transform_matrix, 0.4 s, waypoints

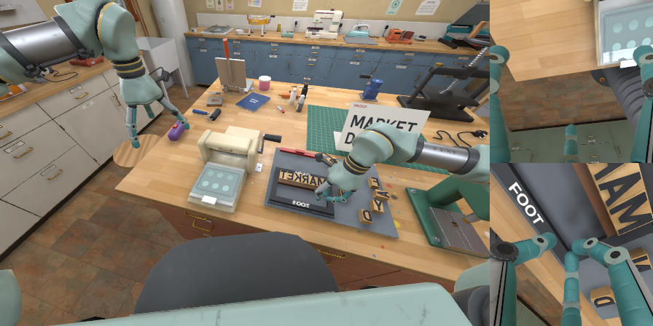R 360 -308 69, -2 14 -99, 15 -98 -14, 16, tips 0 -28 147, 9 4 146, -8 5 146. L 531 216 264, 0 0 -100, 0 -100 0, 142, tips 0 82 147, 71 -41 147, -71 -41 147. Base. Camera 104 -8 561, 66 -6 -75, -9 -100 0
right matrix: 0.989 0.149 -0.021 0.360 0.150 -0.979 0.138 -0.308 0.000 -0.140 -0.990 0.069; gripper: 0.016; thumb: 0.000 -0.028 0.147; index: 0.009 0.004 0.146; middle: -0.008 0.005 0.146
left matrix: 1.000 0.000 -0.002 0.531 0.000 -1.000 0.000 0.216 -0.002 0.000 -1.000 0.264; gripper: 0.142; thumb: 0.000 0.082 0.147; index: 0.071 -0.041 0.147; middle: -0.071 -0.041 0.147
base: 0.000 0.000 0.000

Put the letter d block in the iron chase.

right matrix: 0.779 -0.625 0.050 0.325 -0.627 -0.776 0.070 -0.355 -0.005 -0.086 -0.996 0.069; thumb: 0.000 -0.028 0.146; index: 0.009 0.004 0.147
left matrix: 1.000 0.000 -0.003 0.531 0.000 -1.000 0.000 0.216 -0.003 0.000 -1.000 0.264
